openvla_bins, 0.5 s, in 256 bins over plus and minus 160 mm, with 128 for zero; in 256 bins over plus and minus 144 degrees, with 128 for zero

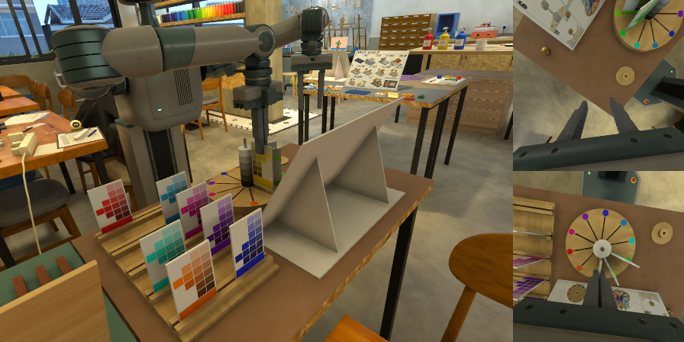R 13 -59 776, 6 90 43, 70 -34 62, 3. L 187 -228 1020, 6 90 43, -100 5 2, 52. Base. Camera 431, -6 -90 -43

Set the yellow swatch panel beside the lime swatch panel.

127 132 129 128 128 128 0 128 128 128 128 128 128 103 128 128 128
